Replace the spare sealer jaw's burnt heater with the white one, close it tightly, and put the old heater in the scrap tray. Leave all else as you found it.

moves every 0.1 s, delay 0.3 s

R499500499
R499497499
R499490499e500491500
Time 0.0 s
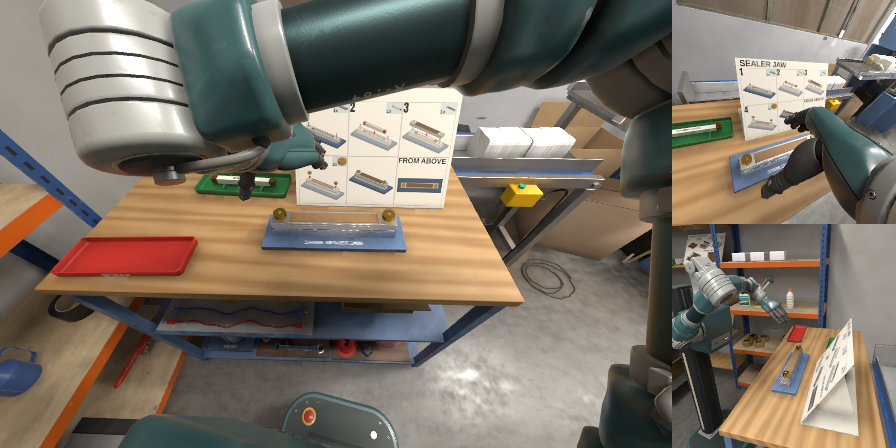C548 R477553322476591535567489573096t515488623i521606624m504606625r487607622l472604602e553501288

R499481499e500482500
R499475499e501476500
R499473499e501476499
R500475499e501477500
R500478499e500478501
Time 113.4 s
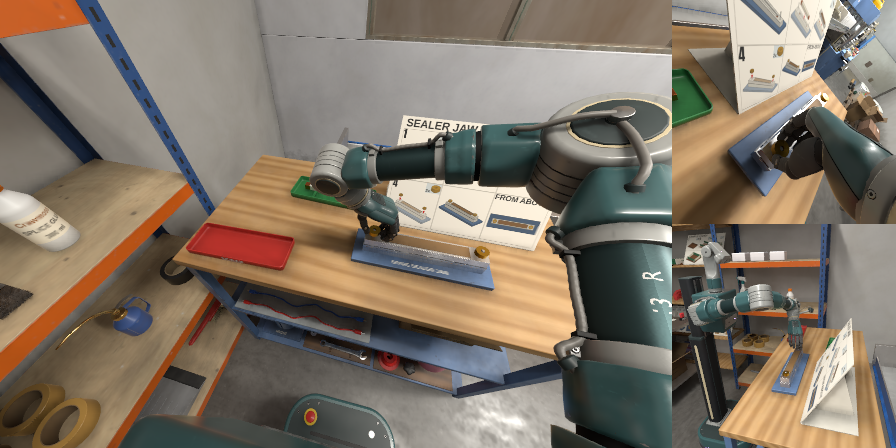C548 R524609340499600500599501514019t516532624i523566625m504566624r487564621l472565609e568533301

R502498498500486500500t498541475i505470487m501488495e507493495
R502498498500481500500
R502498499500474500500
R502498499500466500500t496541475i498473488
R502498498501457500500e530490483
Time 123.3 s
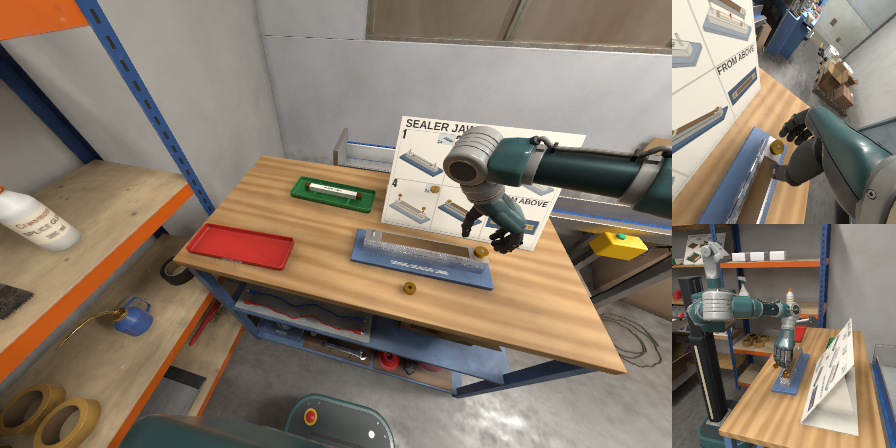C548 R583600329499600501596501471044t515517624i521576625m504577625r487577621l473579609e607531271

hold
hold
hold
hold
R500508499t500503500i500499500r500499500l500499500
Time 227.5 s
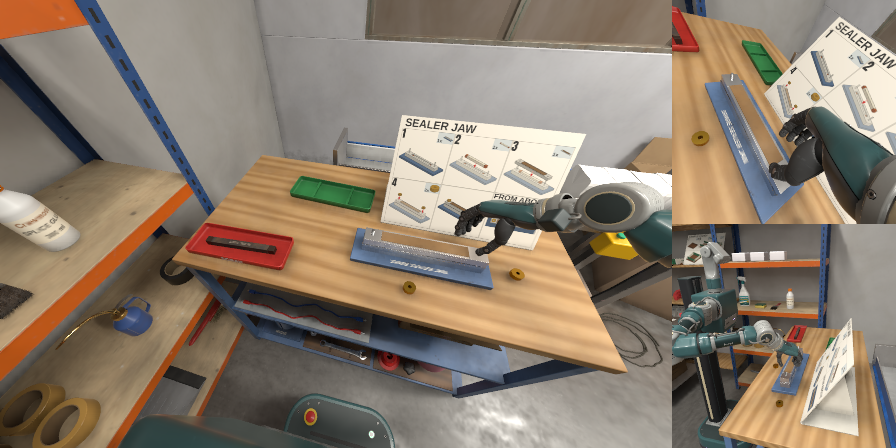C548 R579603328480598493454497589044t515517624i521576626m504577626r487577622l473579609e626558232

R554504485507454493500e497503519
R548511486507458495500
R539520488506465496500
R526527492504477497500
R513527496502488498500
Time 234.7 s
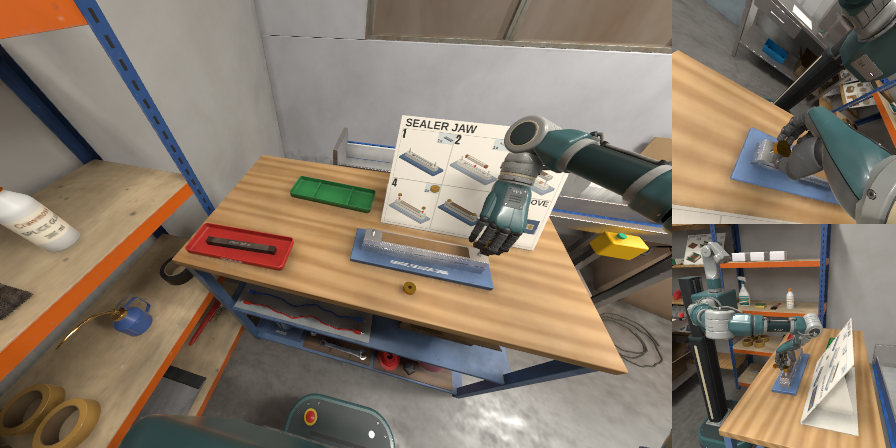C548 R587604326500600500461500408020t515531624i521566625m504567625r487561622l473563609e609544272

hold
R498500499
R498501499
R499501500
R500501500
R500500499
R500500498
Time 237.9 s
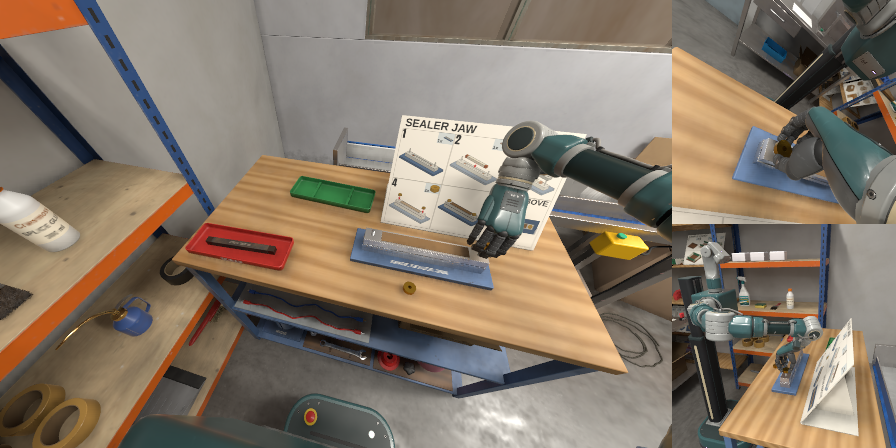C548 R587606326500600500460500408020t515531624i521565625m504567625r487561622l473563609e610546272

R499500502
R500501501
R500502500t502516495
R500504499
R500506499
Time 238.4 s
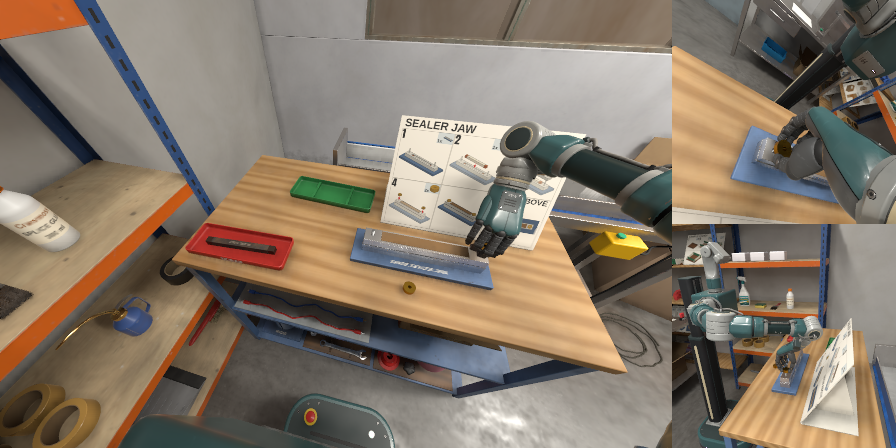C548 R587606327500600500460500408020t515532624i521566625m504568626r487561622l473563609e609546273

R500507499
R499505500
R499504500
hold
hold
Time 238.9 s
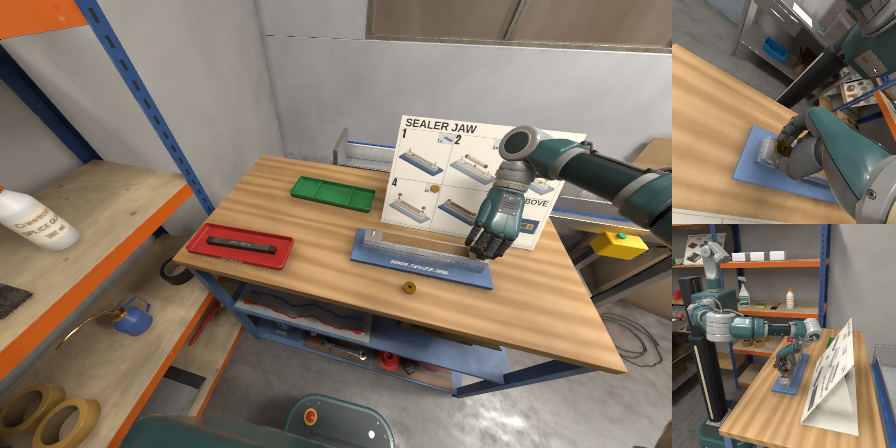C548 R587608326500600500460500408020t515532624i521566625m504568625r487561622l473563609e609547273

R499500500500504500500
R498500499500509500500t501517494i500488497m500490496
R498500499500519500500t501518494
R497500498501530500500e511501484
R496500498501544500500
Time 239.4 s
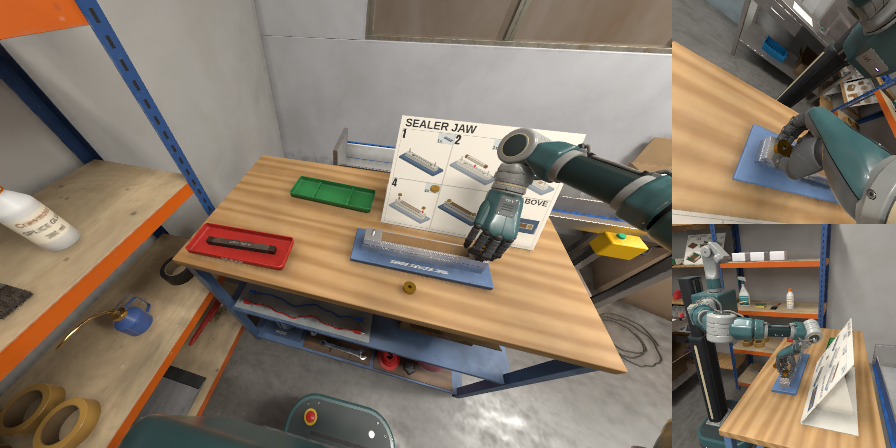C548 R587609326500600500459500409020t515532623i521566625m504568626r487561622l473563609e610548273

R496500497501554500500e521502464
R496500498500559501500e522503456
R496500499501560501500e521501451
R496500499501560501500e519502447
R496500499501560501500e516504446
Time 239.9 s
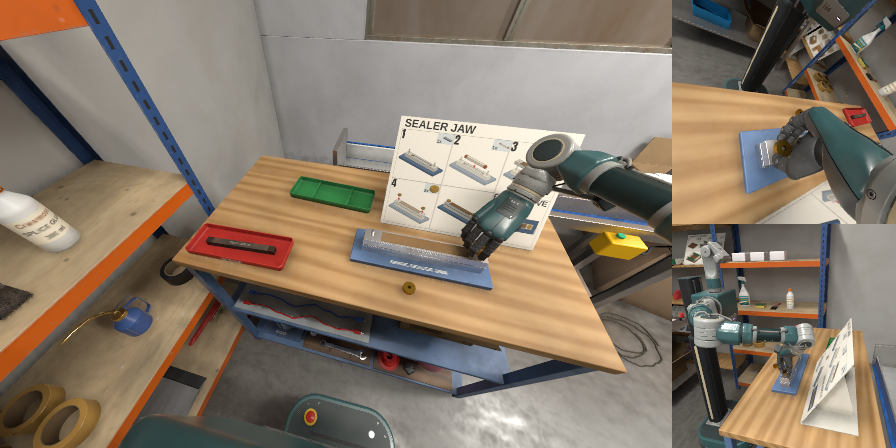C548 R586609326501600500410501456020t516531624i522565625m504567625r487561622l473563609e618548258

R497500500501557501500e511504453
R497500500501553501500
R497500501501548501500
R497500501501543501500
R498500501501541500500t500521493i499491497e501498483
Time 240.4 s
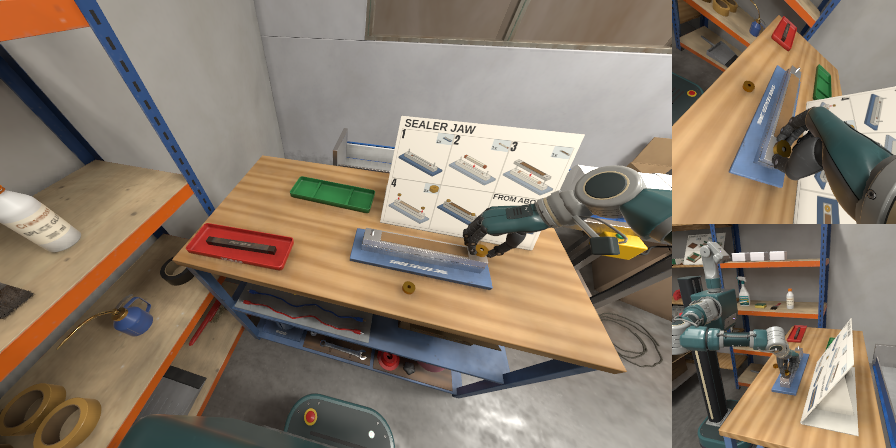C548 R586610326501600499411501545020t516530624i522564625m504566625r487561622l473563609e624549239

R498500500501540500500
R498500500501540500500
R499500501501540499500
R499500501500542499500
R500500501500546499500t503520493
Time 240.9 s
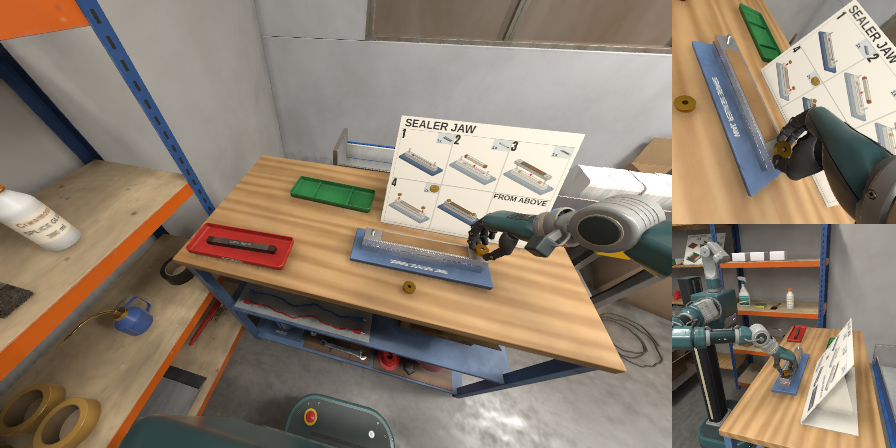C548 R585609326500600499467501594020t515530624i522564625m504566625r487561622l473563609e626549228

R500500501500551500500
R501500500500555499500
R501500500500558499500e486489554
R501500500500560499500
R501499500499561499500e477493557
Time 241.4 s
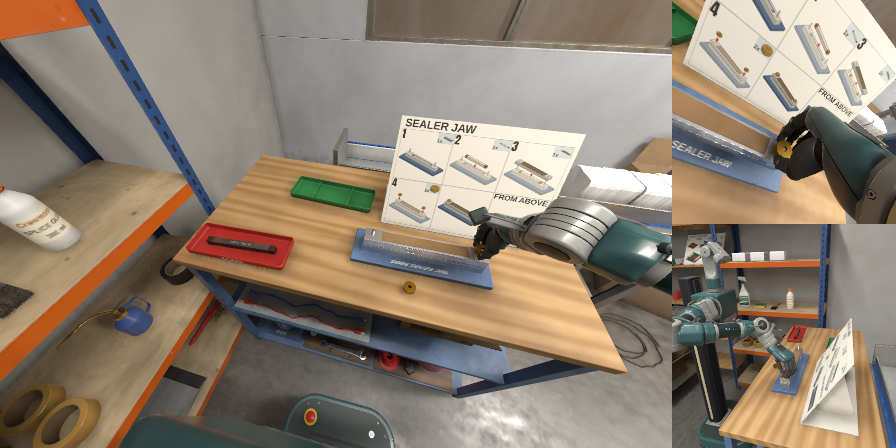C548 R585610326499600500541501591020t514531624i522564625m504567625r487561622l473563609e625547237

R501499499499561499500e476496551
R501500498499557499500e475489543
R501499498499548499500e478483531
R500499498499536500500e482484522
R500499497500520500500
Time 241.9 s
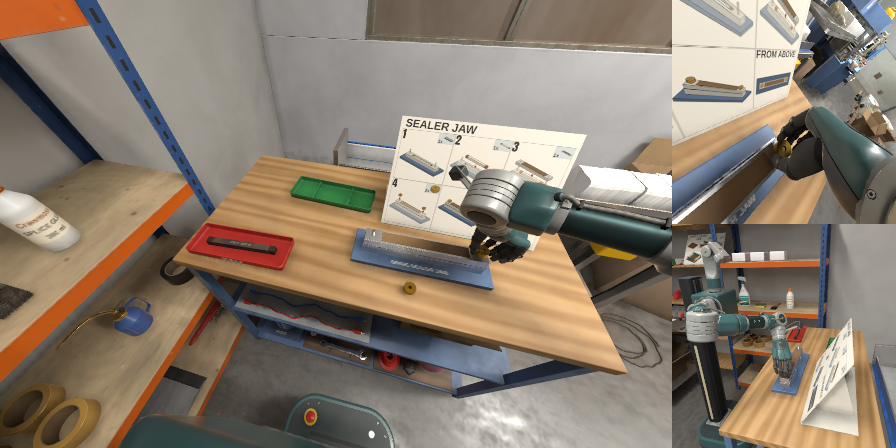C548 R586610326499600501599501512020t515531624i522565625m504567625r487561622l473563609e616543263

hold
hold
hold
hold
hold
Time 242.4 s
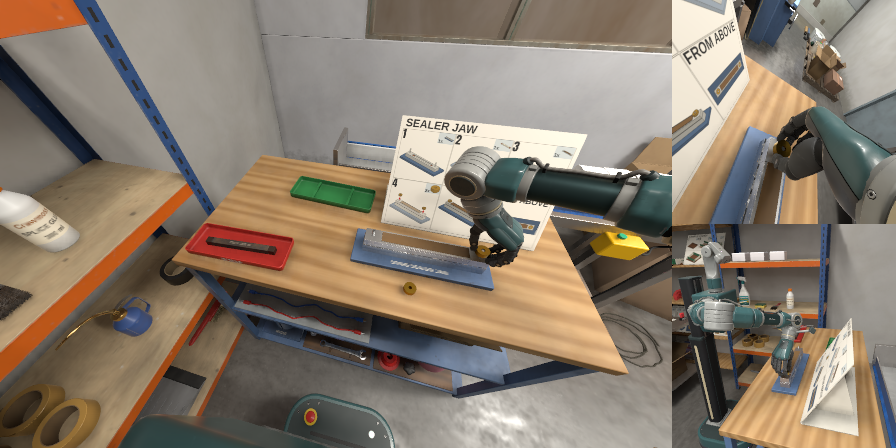C548 R586610326500600501592500460020t516531624i522565625m504566625r487561622l473563609e609538271

hold
R499499499500500500500
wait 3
R499499499500500500500
hold
hold
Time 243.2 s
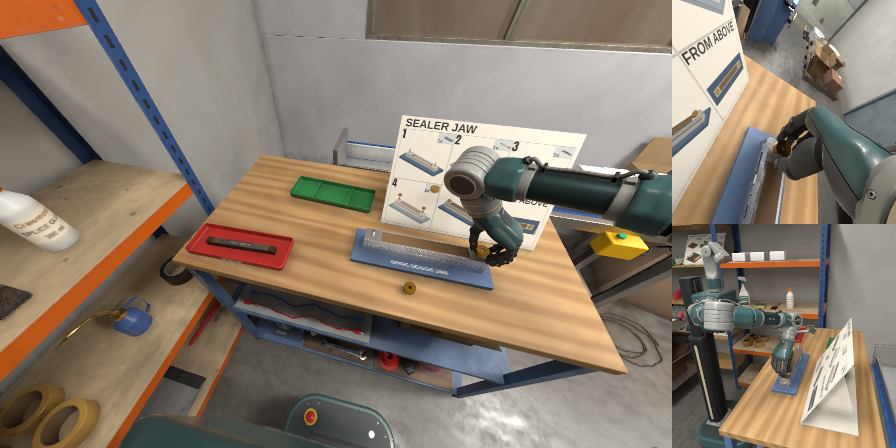C548 R586610326500600501591500460020t516531624i522565625m504566625r487561622l473563609e609538272

hold
R499499499500500500500
hold
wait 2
Rt499519494m501492497
R499499498500497500500t499509498i499495499m500496499
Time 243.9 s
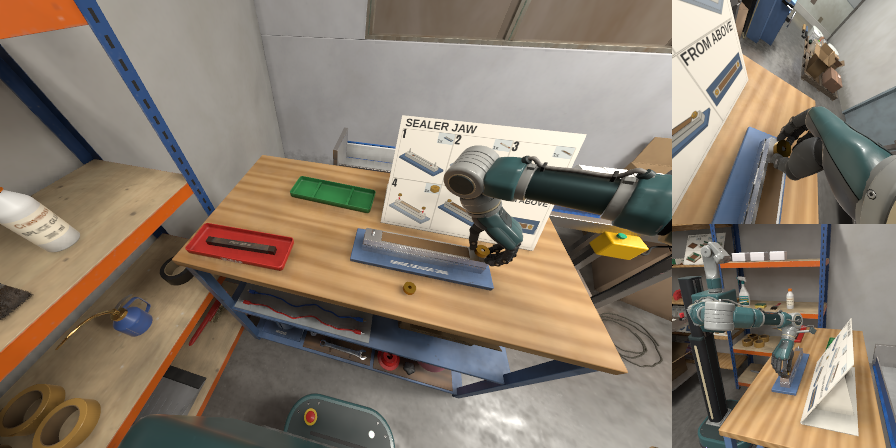C548 R586610326500600501591500458020t516531624i522565625m504567625r487561622l473563609e608538272

R499500497500495500500t501500500i500501500m499500500
R499500497499491500500t500499500m500501500r500501500l500501500
R499500497499485500500t500499500i500502500m500502500r500502500l500502500
R499500497500469500500t499499500i500502500m500503500r500503500l500503500
R499500498501453500500t499498500i500503500m500504500r500504500l500504500e517496471
R499499498500444499500t498492500i500506500m500506500r500511500l500512500
R498499499500442499500t497491499m500504500r500511500
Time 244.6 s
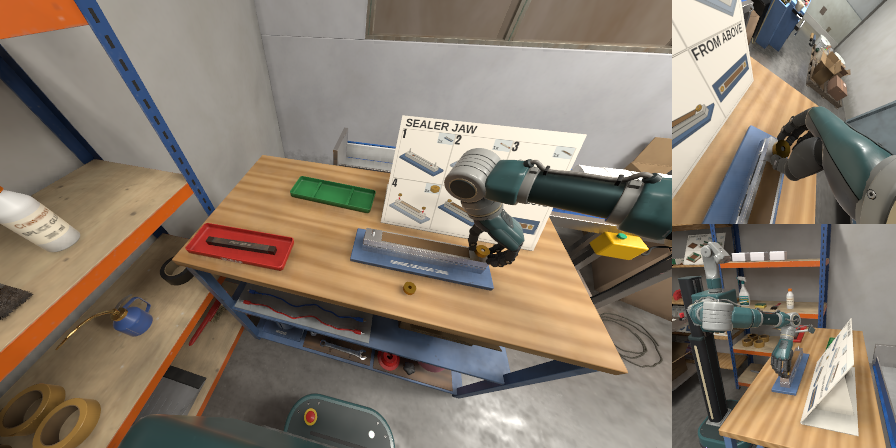C548 R586610326500600500595500469024t517528624i522567625m504568625r487562622l473564609e610538271

R497499499500442500500t498494500e524507447
R497499499501442500500t499498500i499501500
R497498499501441500500
R498499499501442499500
R498499499502447500500e509514455
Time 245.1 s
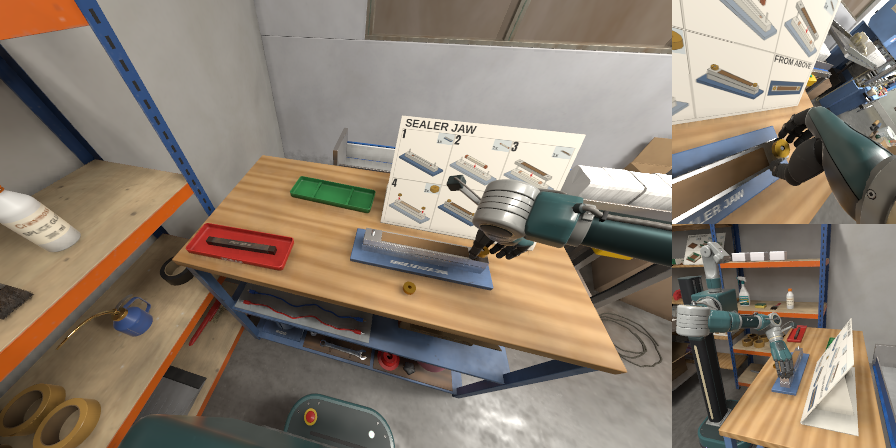C548 R586610326500600499584501554039t515519624i522573625m503574625r487574622l473576609e619538253

R498499499502453500500
R498498500501457500500
R499498500501459500500
R500498500501461500500
R500499499501461500500
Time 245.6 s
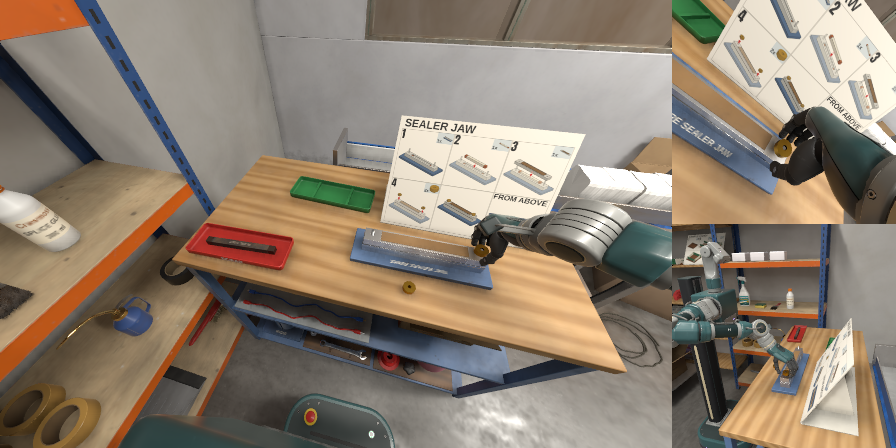C548 R585610326500600499507501600039t515519624i521574625m503574625r487575622l473576609e625545231

R500499500501460500500
R499499500501459501500
R499498500501456500500
R499499499501450500500
R500499499500445500500e491496543
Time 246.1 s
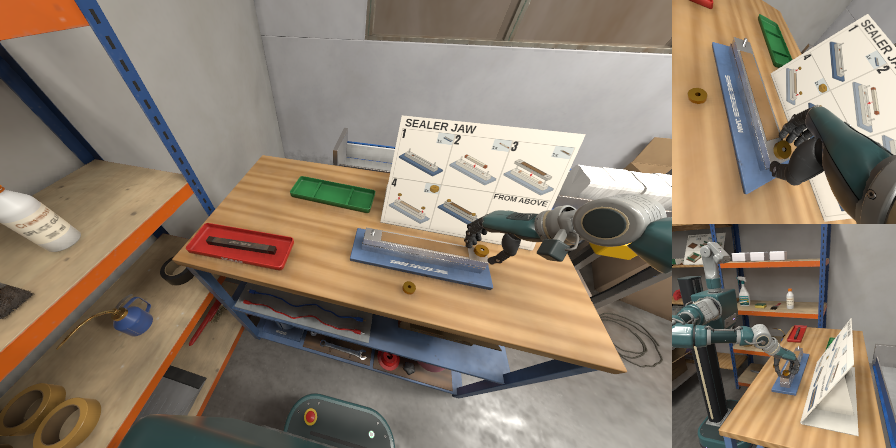C548 R586610326501600499442501582039t515519624i521574625m503574625r487575622l473576609e625546230

R500499500500443500500
R499498500500443499500
R499500499500443499500e480498552
R500499500500443499500
R500499500500443498500
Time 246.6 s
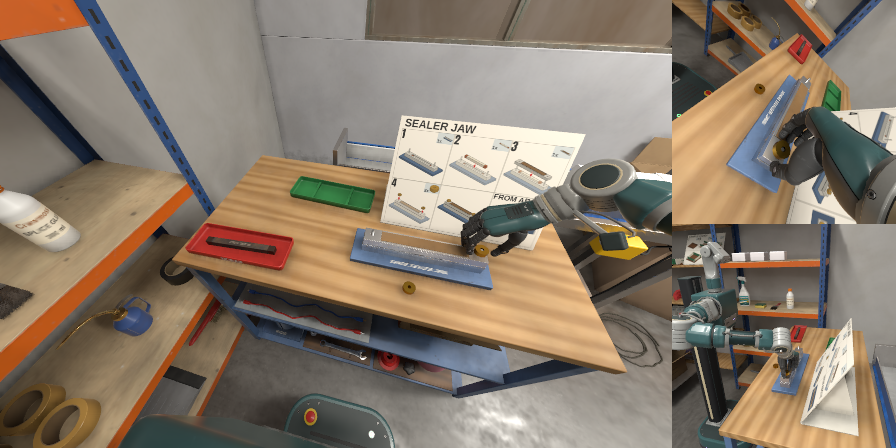C548 R586609326500600501400500509039t515519624i521574625m503574625r487575622l473576609e622546248

R499499499499447498500e478498537
R500500499499455498500
R500499500499469498500
R500500499500485499500
R500499499500496499500
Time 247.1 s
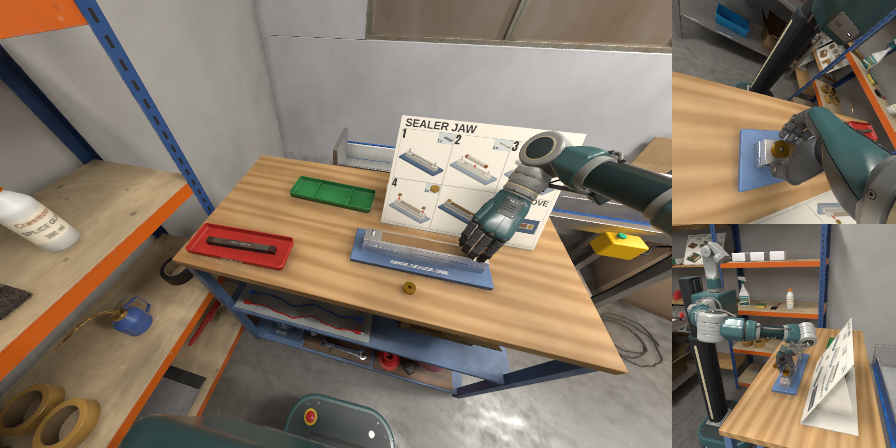C548 R586609326499600501443500418039t515519624i521574625m503574625r487575622l473576609e610544271

R500500499
hold
hold
hold
Rt500506500i500495500m501495500r500494500l500494500
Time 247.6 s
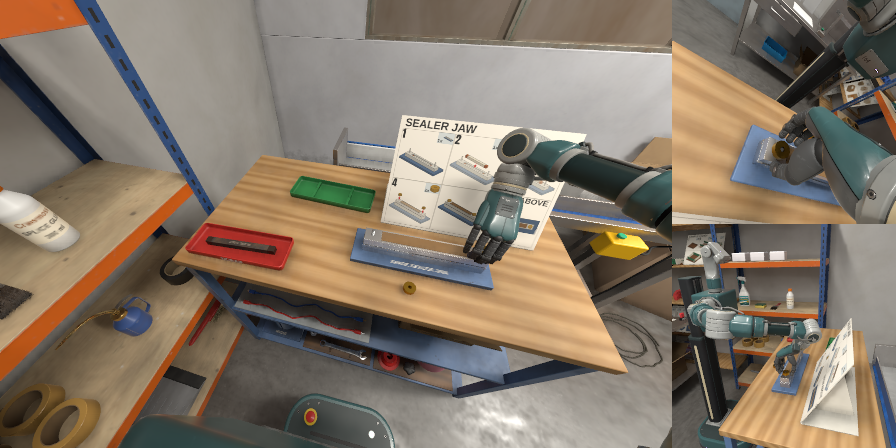C548 R586609326500600500460500408039t515519624i521574625m503574625r487575622l473576609e609544273

Rt500511500i500489500m501489500r500489500l500489500
R499499499500501500500t501506500i500498500m500499500r500494500l500494500
R499499499500502500500t500501500i500499500m500499500l500499500
R499499499500503500500t500499500i500500499m500496500r500497500l500497500
R499500499500505500500t500506499i500495500m500496500
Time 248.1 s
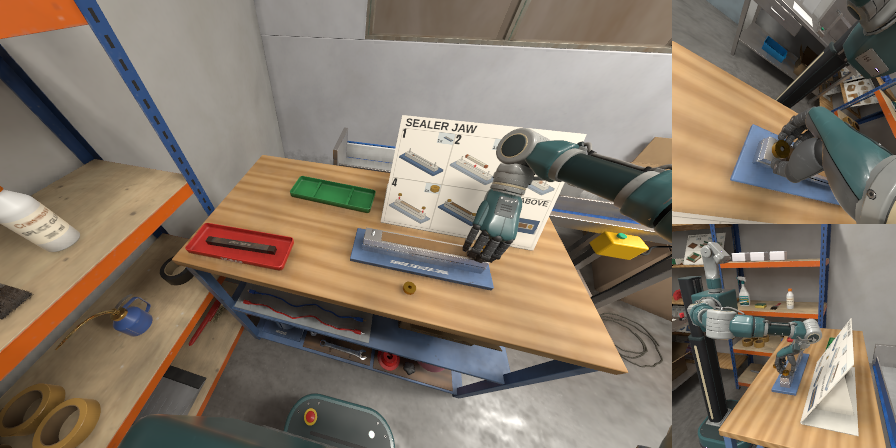C548 R586609326500600500460500408026t515526624i521567626m504567625r487567622l473569609e609544273

R499500499500509500500t501513497i500492499m500496499
R499499499500514500500t502519495i500489498m500496498r500497500l500497500e504500494
R498499499501523500500t502518495i499489497m500494498
R498499499501533500500t502519495i499489497m500493498r500497500l500497500
R498500498501544500500t502515496i499490497r500497500e517502472
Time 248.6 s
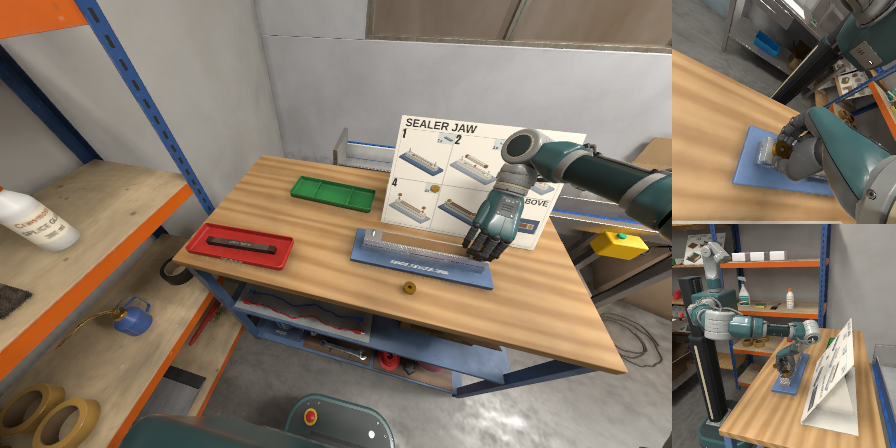C548 R586609326500600500451500413022t515528624i521566626m504566625r487563622l473565609e610545272

R498500498500553501500m500494498
R498500498500557501500t501516495e521501456
R498500499500558501500t501519494i499489497
R497500499501558500500t502521493i499488497m501493498
R497500499501558500500t502522492i499487496e514503448
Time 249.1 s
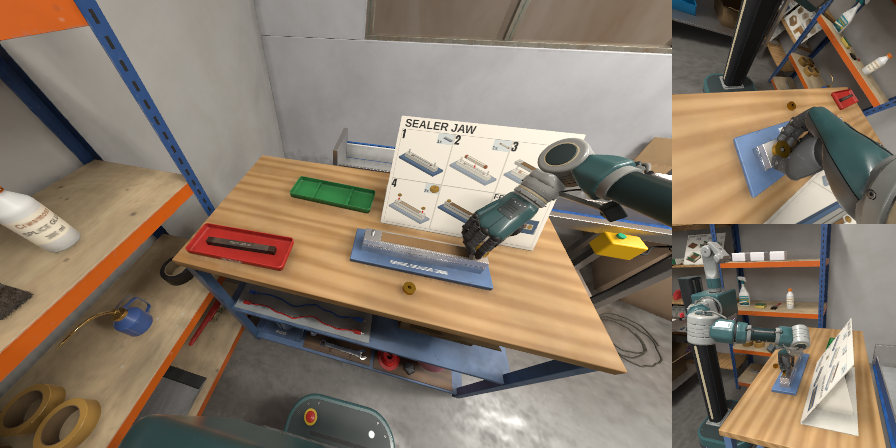C548 R586610326500600500406500465021t515529624i521565625m504565625r487559622l473562609e617546261

R497500499501553501500
R497500499500548501500t502521493
R498500499500544501500
R498500499500542500500
R498500499500540500500
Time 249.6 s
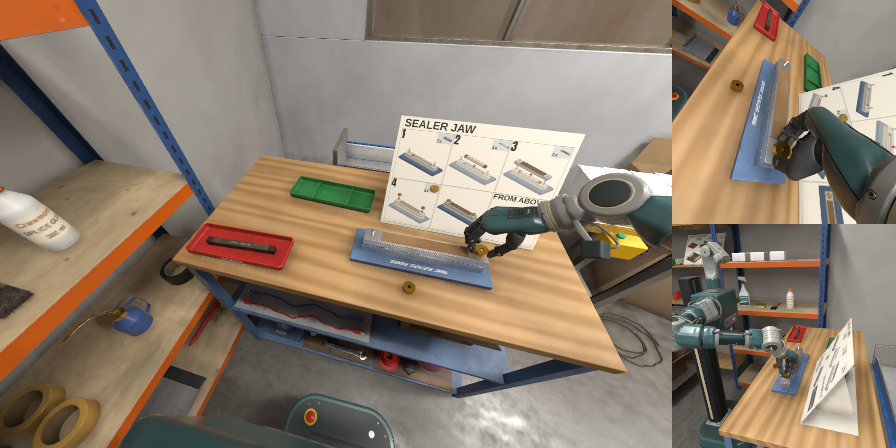C548 R586610326500600500418500557021t514529624i521565625m504565626r487559622l473562609e624546237

R498501499500539500500e501505491
R498500500500539499500
R499500499500540499500t505521493i500488496m500492497
R499500500500543499500
R499500500500547500500
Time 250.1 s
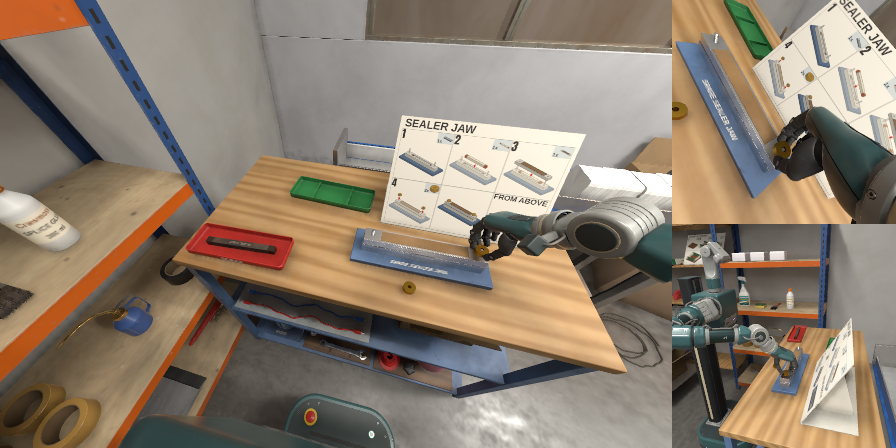C548 R585609326499600500475500597021t513529624i521565625m504566626r487559622l473562609e626548227

R499500500499551500500
R500500500499555499500
R500500500499557499500
R500500499499558499500
R500500499499559499500e478494555
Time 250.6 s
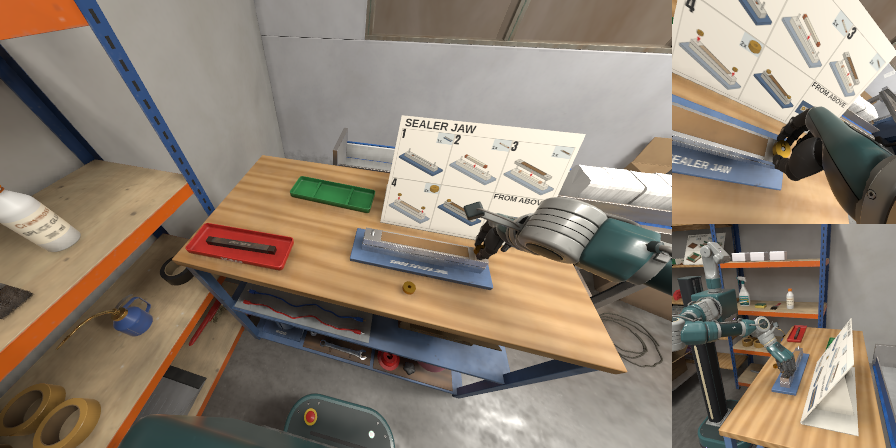C548 R585610326498600501552500586020t515530624i522565625m504566626r487559622l473562609e625546236

R500500499498559499500
R500500499498556499500e476492543
R500500499499548500500e478485532
R500499498500536500500e483485521
R500499498500520500500
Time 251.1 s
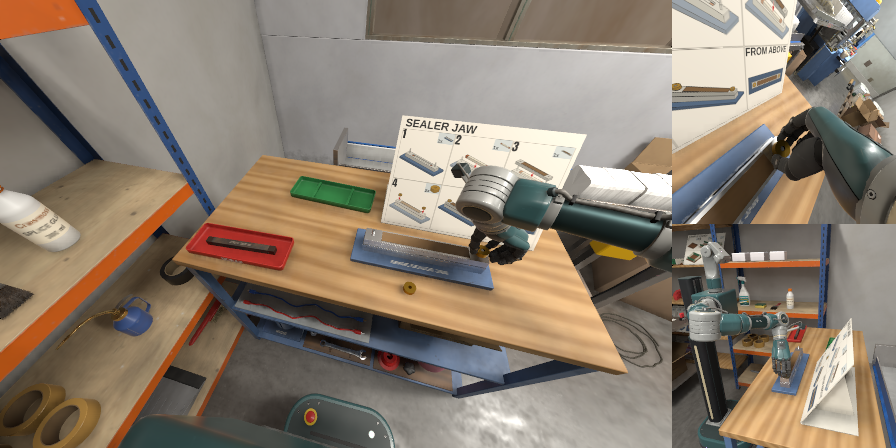C548 R586610326500600501600500502020t516530624i522565625m504566625r487559622l473562609e616543262

Rt500518495m501494498
Rt500520494i499487496m501493498
Rt500521493
R499499499500500500500m500494498
hold
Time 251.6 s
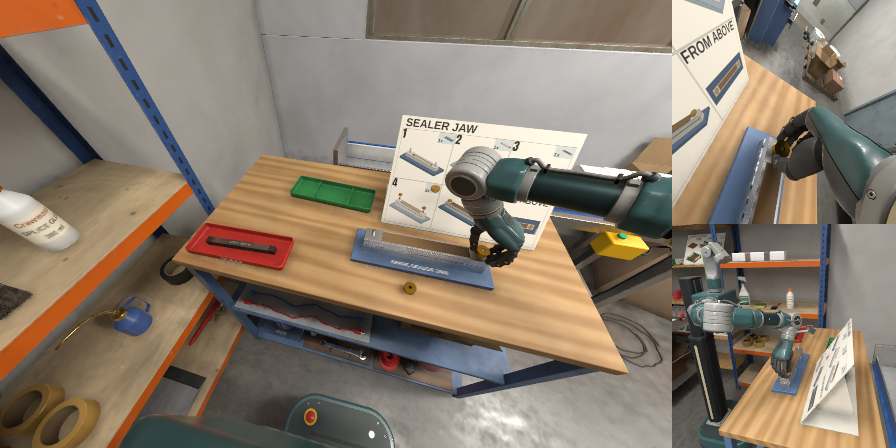C548 R586609326500600501592500460021t517529624i522565625m504565625r487559622l473562609e609539271

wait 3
R499499498500498500500t500511497i499494498m500497499
R499500498500496499500t500499500i500499500m500499500
R499500498500491499500i500501500m500501500r500501500l500501500
R499500498499485499500t500499500i500502500m500502500r500502500l500502500
R499500499499469500500t499499500i500502500m500503500r500503500l500503500
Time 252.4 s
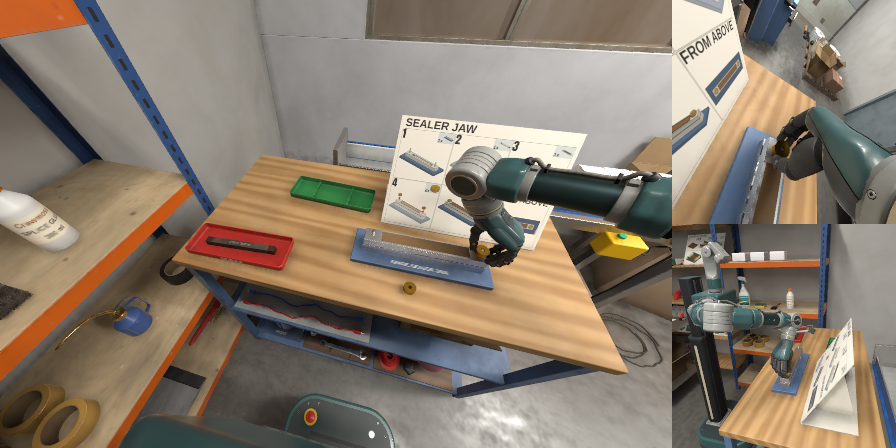C548 R586609326500600501592501460021t517529624i521565625m504565625r487559622l473562609e609539271

R499499499500453500500t499498500i500503500m500504500r500504500l500504500e516496472
R499499499501444500500t498493500i500507500m500507500r500512500l500511500
R498498499501442499500t498493500r500512500l500511500
R497499499500442499500t498495500e523508449
R497499499500441499500t499499500
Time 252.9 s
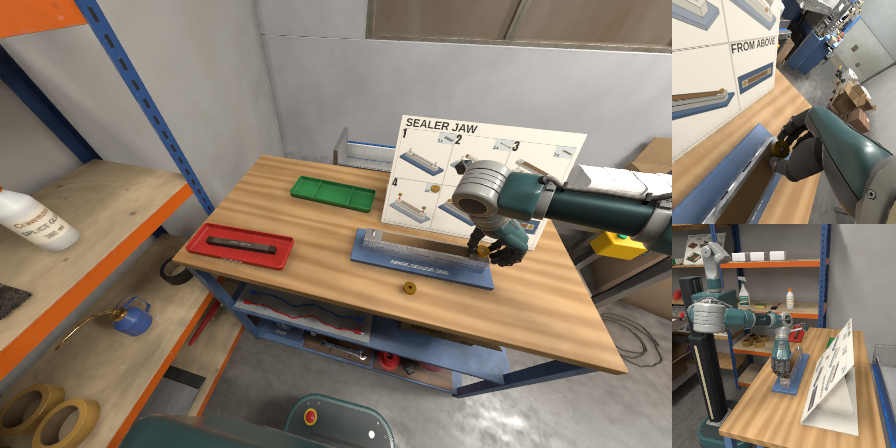C548 R586610325500600500600500508028t517525625i522568625m504569626r487563622l473566609e613538265

R497499499501441500500i499500500
R498498499502443500500e513517446
R499497500502448499500
R499498500502453499500
R499499500501456500500
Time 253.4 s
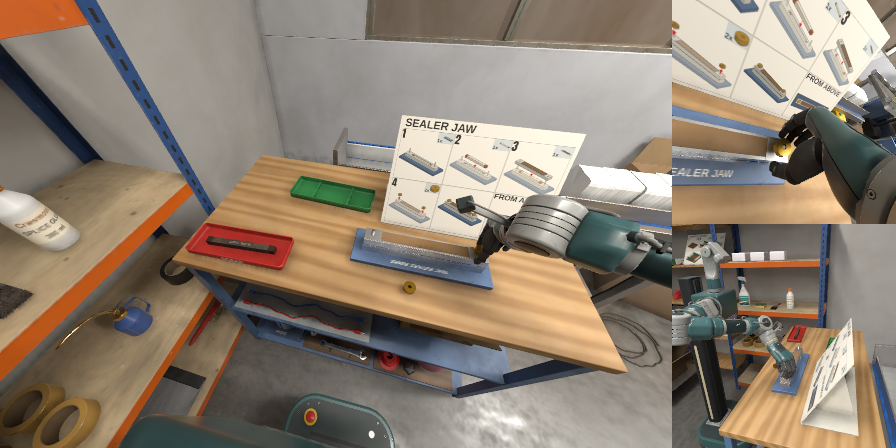C548 R585610325499600499548502588039t515520625i521574625m504574626r487574622l473576609e623542241

R500499500501458500500
R500498500501459499500
R500498499501460499500
R500498500501460500500
R500499500501459501500
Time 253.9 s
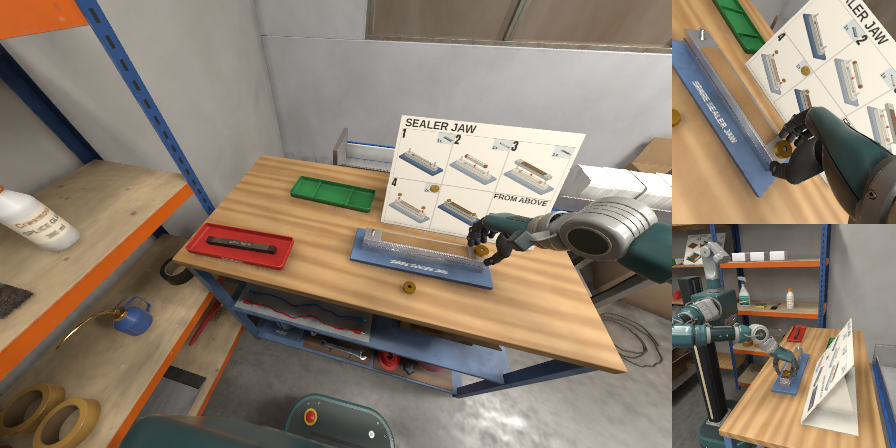C548 R585610325500600499472501596039t515520625i521574625m504574626r487574622l473576609e626547228

R499499500501455500500
R499499499501449500500e494497537
R499499499500444500500
R500499500500443500500
R499499500500443499500e483498552
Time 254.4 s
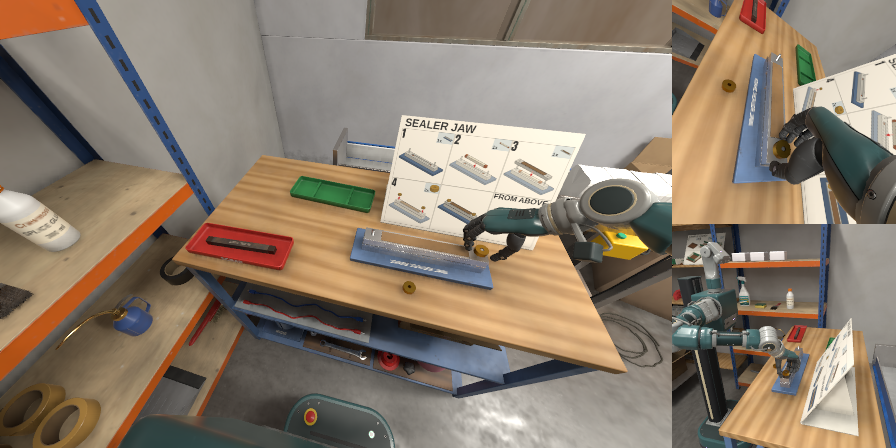C548 R586610326501600500415500553039t515520625i521574625m504574626r487574622l473576609e625547235

R499499500500443499500
R500499499500443499500
R500500499499443499500e477499543
R500499500499448498500
R499499500500456498500
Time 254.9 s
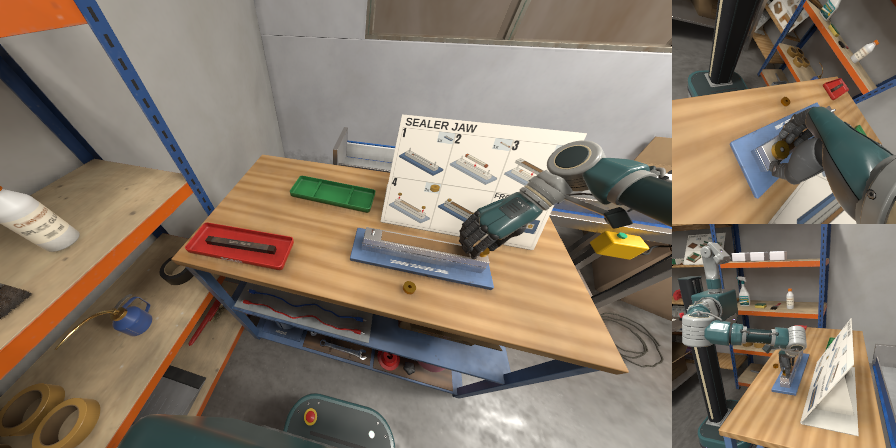C548 R586609326499600501409500459039t515520625i521574625m504574626r487574622l473576609e618545258

R500500499500471498500e489496515
R500500499500486498500
hold
hold
Rt500504500i500497500m500496500r500496500l500497500
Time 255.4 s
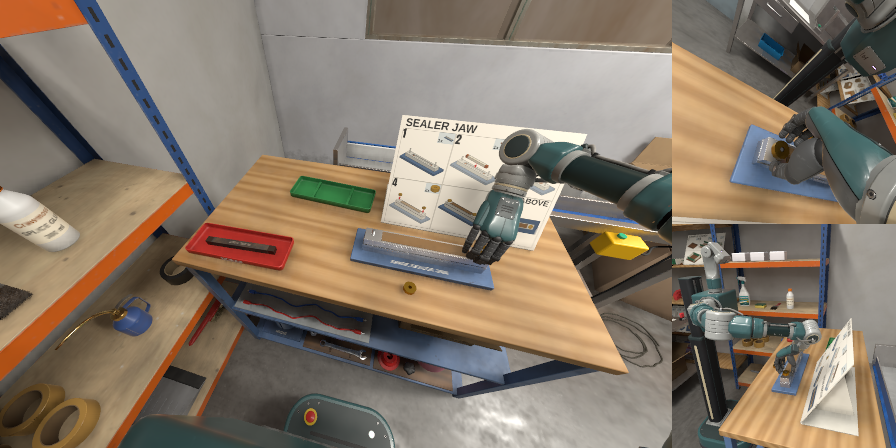C548 R586610325499600500459500409039t515520625i521574625m504574626r487574622l473576609e610545272

R499499499500501500500t500510500i500491500m500491500r500494500l500492500
Rt500503500i500499500m500499500l500494500
R499499499500502500500t500511498i500495499m500497499r500494500l500494500
R499500499500503500500t500503500i500496500m500496500
R499500499500505500500t500501500i500496500m500495500r500496500l500496500
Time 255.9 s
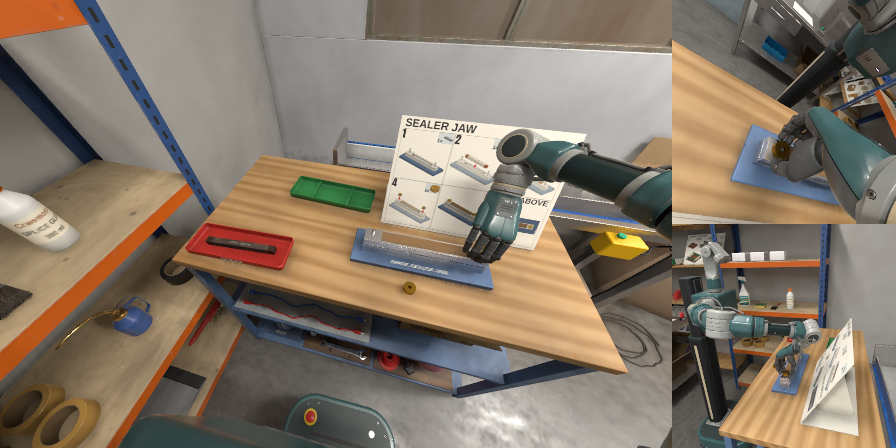C548 R586609326500600500460500408027t515526625i521568625m504568626r487569622l473570609e609544273

R499499499500509500500t500498500i500501500m500495500
R499499499500514500500t501508498i500498499m500499499r500497500l500497500
R499500499500523500500t502518495i500493498m500498498
R499500499500533500500i500492498m500497498e512503481
R498500498500544500500t501514496m500495498
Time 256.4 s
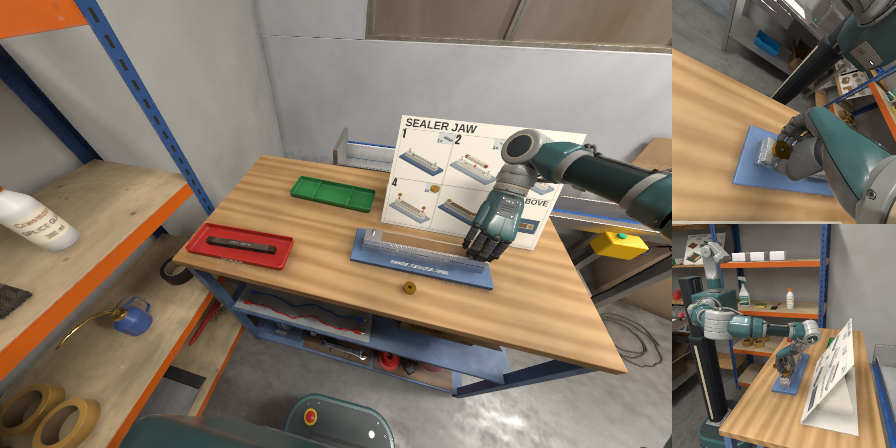C548 R586609326500600500451500413025t515526625i521567625m504566626r487564622l473565609e610545272

R498499498501553500500t501516495i499491498m500494498e521502461
R498499498501557501500t502518494i499490497m501493498
R497500498501558501500t502521493i499489497e520501450
R497500498500558501500
R497500499500558500500
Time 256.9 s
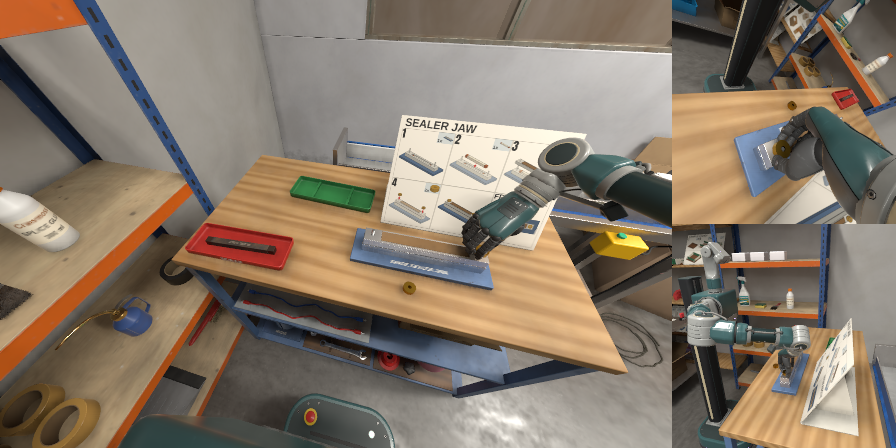C548 R586610325501600500406501465021t515530624i521566625m504567625r487562622l473564609e617546261

R497500499501553500500
R497500499501548500500e506501463
R497500499501544500500
R497500499501542500500
R498500499500540500500
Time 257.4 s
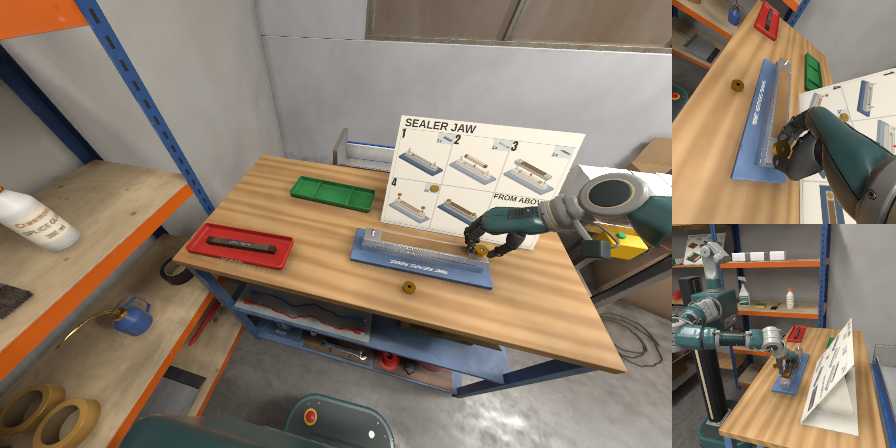C548 R586610326501600500418501557021t514530624i521566625m504567625r487562622l473564609e625547237

R498500499500539500500
R498500500500539500500e501508498
R498500500500540499500t504520494m500492497
R499500500500543499500
R499500500500546499500
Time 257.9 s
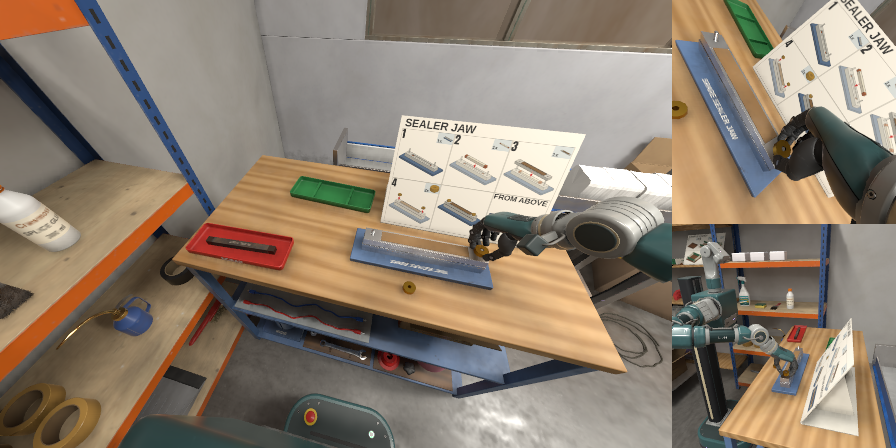C548 R586610325500600500476500597021t514530624i521566625m504567625r487562622l473564609e626548228

R499500500500550499500
R500500500500554499500e490489548
R500500500500557499500
R501500500499559499500
R501500499499559499500e478494555
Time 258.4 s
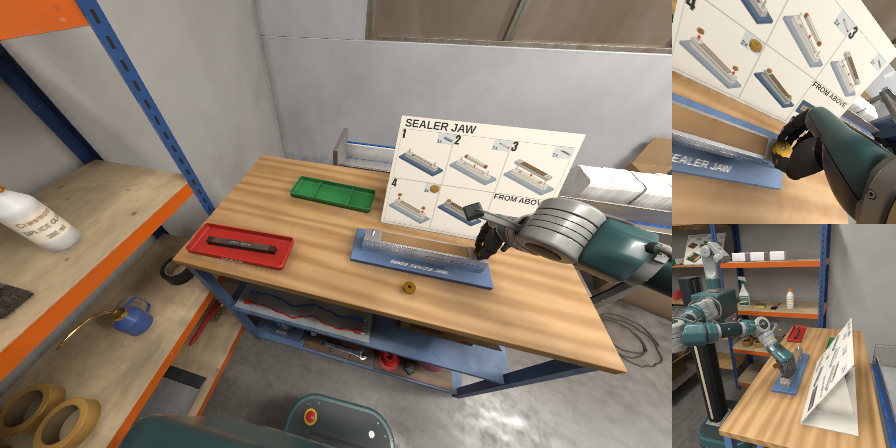C548 R585610326499600500552500586021t515531624i521567625m504567625r487562622l473564609e625548237

R501500499499559499500
R500500499499556499500e476488542
R500500498499548500500e478482532
R500499498499536500500e482482522
R500499498499520500500
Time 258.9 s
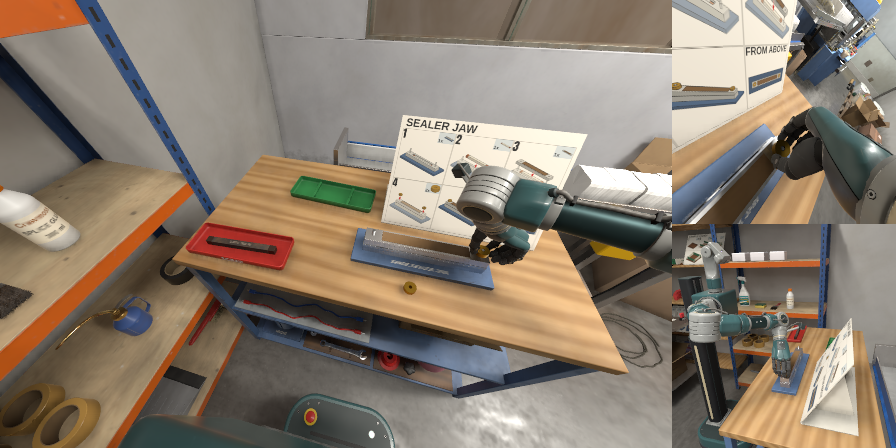C548 R586610326499600501600501502021t517530624i521566625m504566625r487562622l473564609e616544262

Rt499520493i499488496m500494498
hold
hold
R499499499500500500500
hold
